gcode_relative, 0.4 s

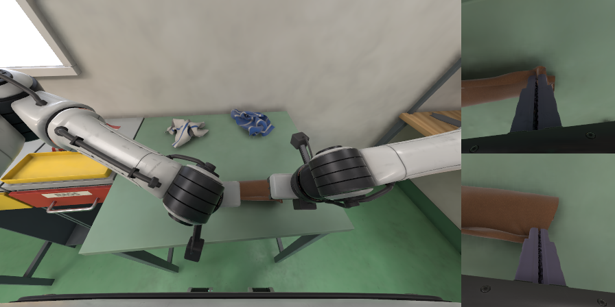R 361 -146 900, 36 1 -93, 1 -100 0, 2. L 357 47 901, 44 1 -90, -3 100 -1, 2. Base. Head 0 48. Camera 149 0 1317, 67 0 -74, 0 -100 0

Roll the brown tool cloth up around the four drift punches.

T1 G91 G1 X2.1 Y-0.2 Z-20.2 A0.0 B-1.0 C0.0 S0.0
T2 G91 G1 X0.9 Y0.0 Z-20.2 A-0.1 B-1.4 C0.0 S0.0
